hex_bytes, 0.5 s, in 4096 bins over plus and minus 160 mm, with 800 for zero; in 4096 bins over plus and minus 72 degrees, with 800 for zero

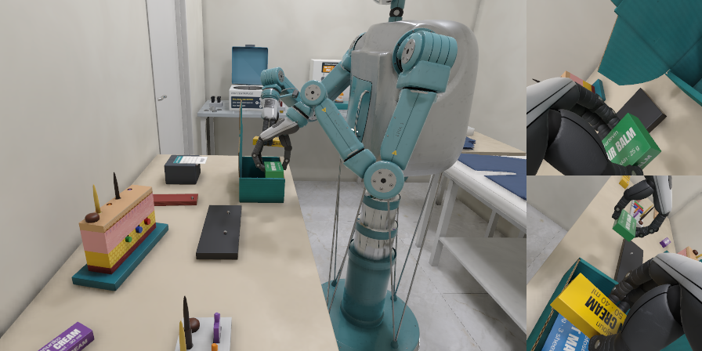R 32 319 1126, 0 100 0, -19 0 -98, 35, tips 15 21 124, 21 71 125, 4 71 125. L 34 327 890, 0 99 -12, 100 0 3, 45, tips 16 -14 124, 21 -74 125, 3 -74 125. Base. Camera 1293, 1 37 93, 100 -3 0

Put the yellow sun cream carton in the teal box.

68B82CBD88018067F1CA8800800800800800800800800800800800800800800800B08800800800800800800800800800800800800
